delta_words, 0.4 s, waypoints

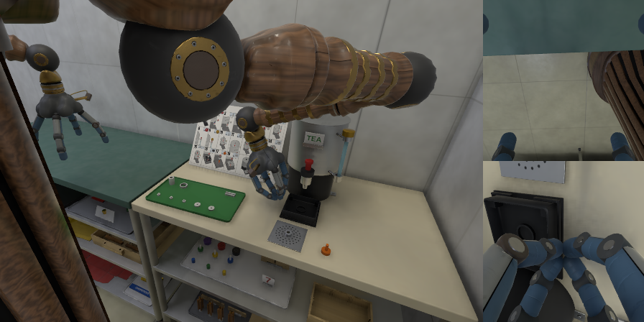R 138 493 694, 39 91 -17, -32 30 90, 6, tips 0 -14 178, 13 -2 177, 1 12 177, -13 -1 177. L -612 359 805, 0 100 1, 94 0 34, 195, tips 0 110 179, 110 0 179, 0 -110 179, -110 0 179. Base. Camera 548, 1 46 89, 100 -2 0

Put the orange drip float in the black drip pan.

R left 7 up 25 near 11 tipaway 3 cw 5 tipright 3 open 25t500488501i513499502m501514502r487499502 L left 1 B500500500
